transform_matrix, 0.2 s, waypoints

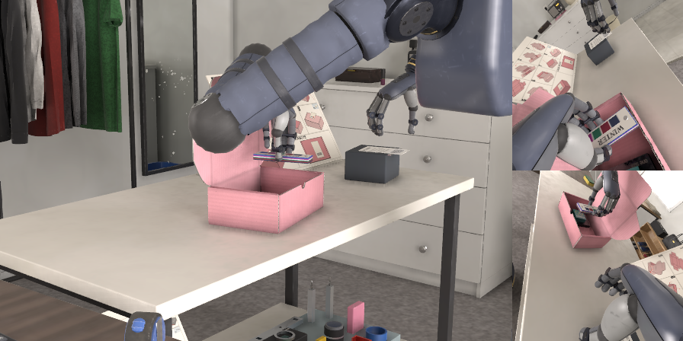R 465 -212 151, 0 0 -100, 36 93 0, 67, tips 15 6 125, 21 88 126, 4 88 125, -12 88 122, -28 90 109. L 465 129 132, 0 0 -100, -52 85 0, 31, tips 16 -22 124, 21 -68 126, 4 -69 125, -13 -67 122, -28 -66 109. Base. Camera -729 1080 413, 79 -58 -21, -59 -80 0
right matrix: -0.932 0.362 -0.001 0.465 0.362 0.932 -0.002 -0.212 0.000 -0.002 -1.000 0.151; gripper: 0.067; thumb: 0.015 0.006 0.125; index: 0.021 0.088 0.126; middle: 0.004 0.088 0.125; ring: -0.012 0.088 0.122; little: -0.028 0.090 0.109
left matrix: -0.855 -0.519 -0.002 0.465 -0.519 0.855 -0.005 0.129 0.005 -0.003 -1.000 0.132; gripper: 0.031; thumb: 0.016 -0.022 0.124; index: 0.021 -0.068 0.126; middle: 0.004 -0.069 0.125; ring: -0.013 -0.067 0.122; little: -0.028 -0.066 0.109
base: 0.000 0.000 0.000

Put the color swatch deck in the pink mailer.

right matrix: -0.932 0.361 -0.001 0.465 0.361 0.932 0.000 -0.212 0.001 -0.001 -1.000 0.151
left matrix: -0.889 -0.458 0.003 0.476 -0.458 0.889 0.002 0.107 -0.003 0.001 -1.000 0.124; gripper: 0.017; thumb: 0.015 -0.040 0.120; index: 0.021 -0.058 0.123; middle: 0.004 -0.067 0.125; ring: -0.012 -0.062 0.120
